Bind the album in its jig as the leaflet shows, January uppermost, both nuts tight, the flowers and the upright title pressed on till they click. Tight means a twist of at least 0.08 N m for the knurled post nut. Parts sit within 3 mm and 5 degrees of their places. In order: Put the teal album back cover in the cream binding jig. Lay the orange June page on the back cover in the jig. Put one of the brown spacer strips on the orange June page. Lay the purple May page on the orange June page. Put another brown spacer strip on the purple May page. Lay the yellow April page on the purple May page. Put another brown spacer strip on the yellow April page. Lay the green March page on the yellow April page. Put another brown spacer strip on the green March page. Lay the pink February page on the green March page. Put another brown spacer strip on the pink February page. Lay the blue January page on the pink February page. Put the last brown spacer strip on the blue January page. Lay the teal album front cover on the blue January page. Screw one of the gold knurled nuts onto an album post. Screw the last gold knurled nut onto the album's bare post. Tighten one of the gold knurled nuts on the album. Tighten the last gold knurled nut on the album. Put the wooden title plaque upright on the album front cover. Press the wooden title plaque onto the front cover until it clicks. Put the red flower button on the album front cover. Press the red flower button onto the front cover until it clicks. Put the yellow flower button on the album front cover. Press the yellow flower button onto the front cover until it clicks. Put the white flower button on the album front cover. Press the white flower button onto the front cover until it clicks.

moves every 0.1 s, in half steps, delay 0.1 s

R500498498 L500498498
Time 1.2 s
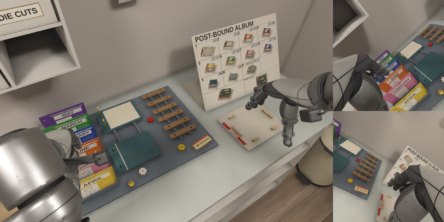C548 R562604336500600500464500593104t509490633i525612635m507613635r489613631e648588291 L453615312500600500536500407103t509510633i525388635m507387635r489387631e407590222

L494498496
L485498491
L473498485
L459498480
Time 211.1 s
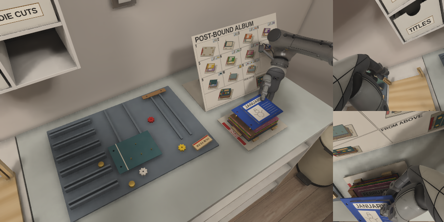C548 R594654406456510411504599509000t517542634i526558636m508558635r489557631e640589370 L404578282500600500581500441103t509510633i525388635m507387635r489387631e430553180

Rt505541477
Rt505541477
Rt505541477
R500498496500500498500t505541477
Rt505541477
R500496496502498498500t505541477
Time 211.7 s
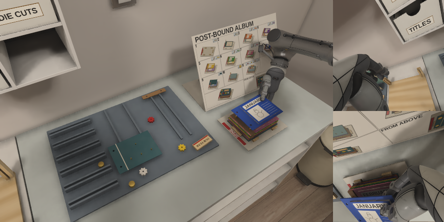C548 R594655406456511411505599509000t517542634i526558636m508558635r489557631e640589370 L404578282500600500581500441103t509510633i525388635m507387635r489387631e430553180

R500496496502498496500t505541477
R500496496502498494500t505541477
R500496496504500492500t505541477
R500496496506500492500t505541477
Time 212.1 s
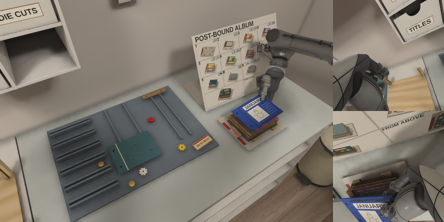C548 R594655405458513410508599510000t517542634i526558636m508558635r489557631e640588370 L404578282500600500581500441103t509510633i525388635m507387635r489387631e430553180

R500496496508500492500t505541477
R498496496506500492500t505541477
R498496496504500494500t505541477
Rt505541477
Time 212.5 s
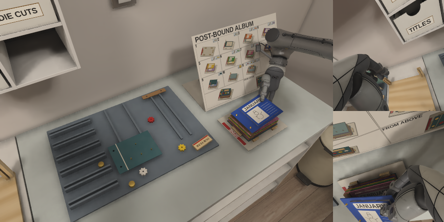C548 R593655405459519411515598514000t517542634i526558636m508558635r489557631e643586369 L404578282500600500581500441103t509510633i525388635m507387635r489387631e430553180

R500498496502500498500t505541477
Rt505541477
Rt505541477
R502496498t505541477m498487493
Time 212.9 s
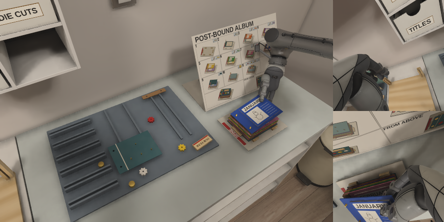C548 R593655405459521411516597516000t517542634i526558636m508558635r489557631e643586369 L404578282500600500581500441103t509510633i525388635m507387635r489387631e430553181

Rt505541477
Rt505541477
R500498496t505541477
R500500498t505541477
R500502498t505541477r500491495
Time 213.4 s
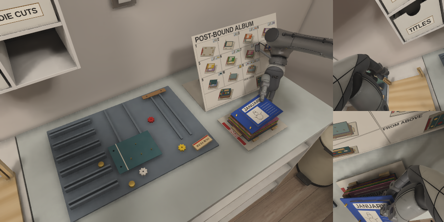C548 R593655405459521411516597516000t517542634i526558636m508558635r489557631e644585369 L404578282500600500581500441103t509510633i525388635m507387635r489387631e430553180

R500502498t505541477
R502502498t506541477
R502502498t505537482i494480491m497488494r500493496
Rt502518494i497491497m499495498r500497498
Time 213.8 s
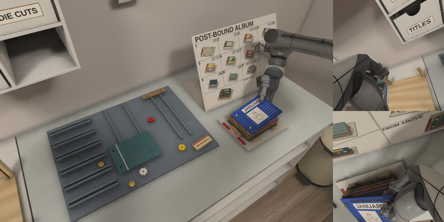C548 R593656405459521411516597516000t517542634i526558636m508558635r489557631e643586369 L404578282500600500581500441103t509510633i525388635m507387635r489387631e430553180

Rt500500499i499500500m501500500r500499500
Rt500500499i499501500m501501500r501500500
Ri500501500m501501500r500501500
Rt500501500m501502500
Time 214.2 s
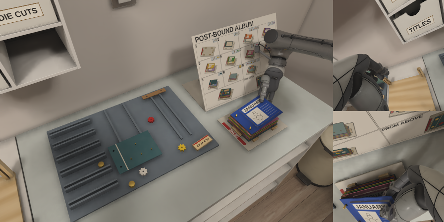C548 R594656405459521411516597516004t517539634i527559637m508558636r489558631e643586369 L404578282500600500581500441103t509510633i525388635m507387635r489387631e430553180

Rt500499500i499502500m501503500r500502500
Rt499496500i500506499m500507500r500505500
Rt499495500i499507499m499510500r500507500
Ri499505499m499511500
